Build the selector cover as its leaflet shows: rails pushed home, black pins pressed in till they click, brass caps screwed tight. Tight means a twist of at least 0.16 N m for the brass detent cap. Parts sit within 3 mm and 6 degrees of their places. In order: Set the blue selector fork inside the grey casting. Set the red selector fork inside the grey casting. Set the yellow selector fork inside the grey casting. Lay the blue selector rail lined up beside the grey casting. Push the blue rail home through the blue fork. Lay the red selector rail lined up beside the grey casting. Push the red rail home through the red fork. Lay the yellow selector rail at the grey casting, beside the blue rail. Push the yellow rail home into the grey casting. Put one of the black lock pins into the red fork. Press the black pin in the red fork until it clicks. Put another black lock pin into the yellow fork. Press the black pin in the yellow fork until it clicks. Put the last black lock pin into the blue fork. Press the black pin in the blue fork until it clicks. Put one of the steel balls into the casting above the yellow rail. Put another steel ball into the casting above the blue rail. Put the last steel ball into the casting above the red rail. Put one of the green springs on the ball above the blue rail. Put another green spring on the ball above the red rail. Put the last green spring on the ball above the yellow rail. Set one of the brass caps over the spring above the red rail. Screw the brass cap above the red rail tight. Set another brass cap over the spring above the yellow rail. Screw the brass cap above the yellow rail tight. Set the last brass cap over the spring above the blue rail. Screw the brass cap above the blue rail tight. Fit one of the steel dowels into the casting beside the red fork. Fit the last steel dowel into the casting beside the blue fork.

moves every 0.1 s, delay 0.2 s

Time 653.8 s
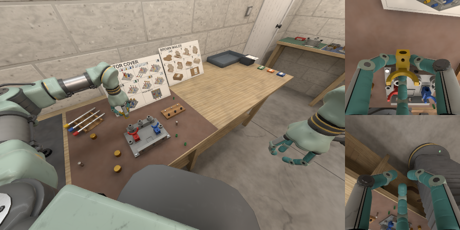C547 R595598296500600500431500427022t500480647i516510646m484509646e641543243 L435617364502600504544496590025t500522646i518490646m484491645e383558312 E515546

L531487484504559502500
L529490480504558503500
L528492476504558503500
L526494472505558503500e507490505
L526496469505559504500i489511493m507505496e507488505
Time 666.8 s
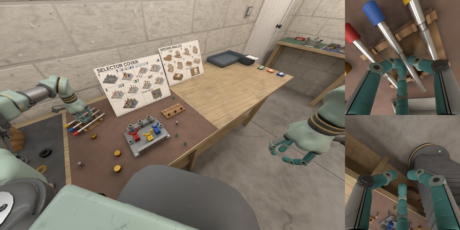C547 R595598296500600500431500427022t500480647i516510646m484509646e641543243 L370634367500600500415500552005t500520646i505497645m496497645e372559297 E515546

L501485499
L501472499500504500500
L503456498500518500500
L507449496500534500500
L521455490500547500500
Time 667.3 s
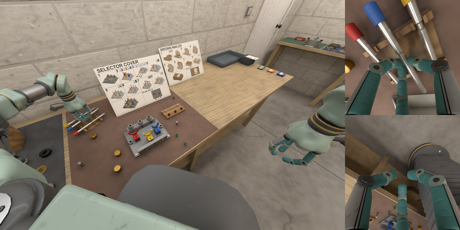C547 R595598296500600500431500427022t500480647i516510646m484509646e642543242 L370629367500600500416500554005t500520646i505497645m496497645e371558297 E515546

L536467484500554499500
L551481478500557499500
L559489475500559499500
L564493473500559500500
L565494473500559500500
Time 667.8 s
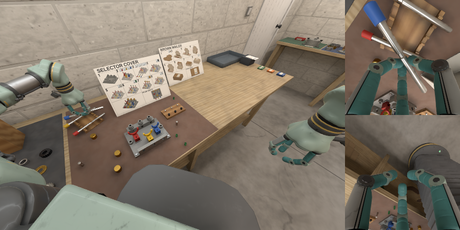C547 R595598296500600500431500427022t500480647i516510646m484509646e641543243 L381615362501600500467500594005t500520646i505497645m496497645e369554293 E515546

L565494473500558500500
L565495473499558499500
L565495473499558499500e509494514
L565495473499559499500e511493519
L565494473500559498500e514491522
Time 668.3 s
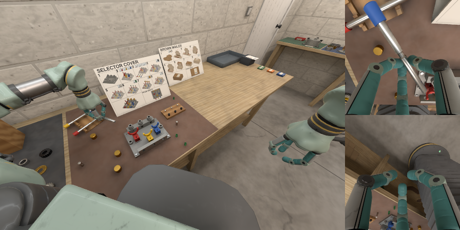C547 R595598296500600500431500427022t500480647i516510646m484509646e641543243 L407614352500600500547500588005t500520646i505497645m496497645e368554292 E515546

L565494472500559498500
L564495472500558498500
L564495472500558499500
L564495473500558499500
L565495473500558499500
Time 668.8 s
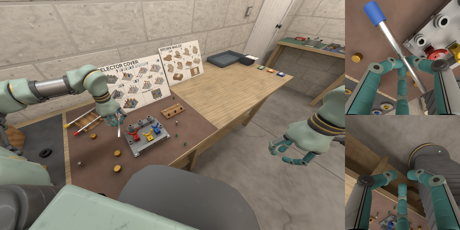C547 R595598296500600500431500427022t500480647i516510646m484509646e641543243 L433613341501600499597499525005t500520646i505497645m496497645e374551300 E515546

L565495473500558498500
L564495473500558498500
L564494473500558498500
L564494472500559498500e557485540
L564494473500559498500
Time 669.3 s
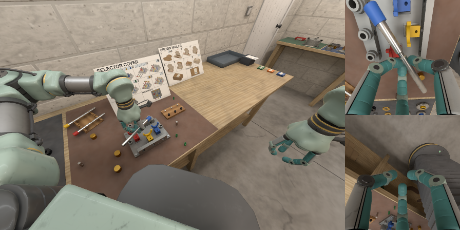C547 R595598296500600500431500427022t500480647i516510646m484509646e641543243 L459612330501600498585499447005t500520646i505497645m496497645e388548316 E515546

L564495472500559498500
L564495473500558498500
L563496473500558498500
L560499474501558497500
L555504476500558497500
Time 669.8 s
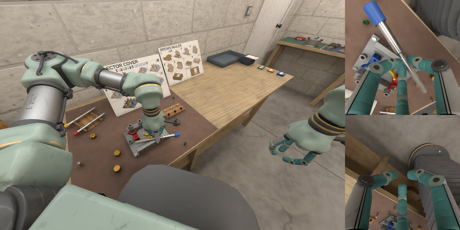C547 R595598296500600500431500427022t500480647i516510646m484509646e641542243 L485610320500600498518498402005t500520646i505497645m496497645e413541332 E515546

L542518481500558497500
L529532487500557498500
L514543493501551498500
L505545496501544498500
L500541499501529498500
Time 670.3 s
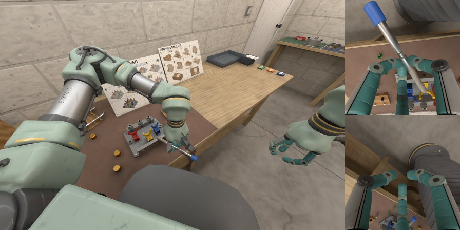C547 R595598296500600500431500427022t500480647i516510646m484509646e640542243 L504616312501600497441498419005t500520646i505497645m496497645e438540338 E515546

L499533499500516499500
L499520499
hold
L499502499
hold
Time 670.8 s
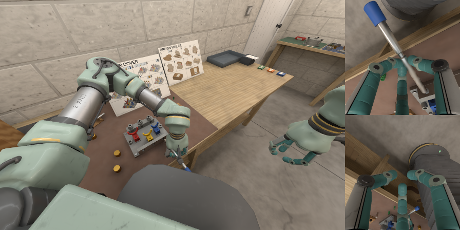C547 R595598296500600500431500427022t500480647i516510646m484509646e641542242 L505631311501600497418500443005t500520646i505497645m496497645e443548339 E515546

hold
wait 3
L497499499
hold
L497499500
hold
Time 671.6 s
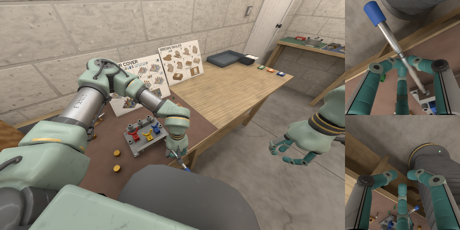C547 R595598296500600500431500427022t500480647i516510646m484509646e641542243 L505631311502600497418500442005t500520646i505497645m496497645e443549339 E515546

hold
L499498499
hold
L498498499
L496498501499500499500
L495499503498500499500
L494499504
